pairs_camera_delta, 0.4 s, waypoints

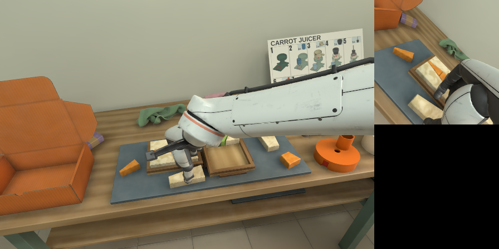R -12 131 664, 8 79 60, -37 -53 76, 29, tips 21 32 177, 22 102 179, 9 61 105, -14 57 94, -30 55 85. Base. Camera 571, -8 -80 -59

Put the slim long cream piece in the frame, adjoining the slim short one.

position x=+1 y=+17 z=+13 rotation rx=-0.2 ry=-0.1 rz=+0.2 grip=-1 thumb thumb_x=+0 thumb_y=+0 thumb_z=+0 index index_x=+0 index_y=+0 index_z=+0 middle middle_x=+0 middle_y=+0 middle_z=+0 ring ring_x=+0 ring_y=+0 ring_z=+1 little little_x=+0 little_y=+0 little_z=+1 | base forward=+0 left=+0 turn_left=+0.0
